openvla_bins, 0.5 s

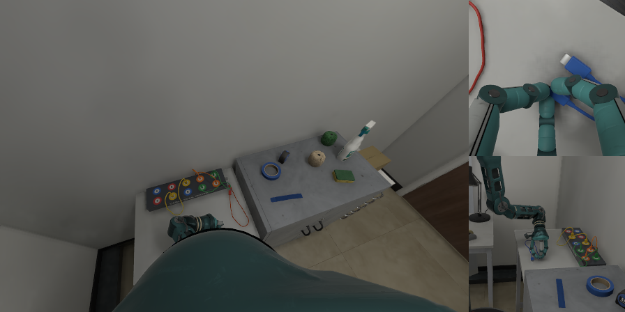R -91 366 833, 30 51 81, -90 43 6, 6, tips 0 -6 148, 12 7 151, -12 7 151. Base. Camera 912, 0 -61 -79

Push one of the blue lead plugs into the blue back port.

122 114 140 129 93 85 0 128 128 128 128 128 128 128 128 128 128 128 128
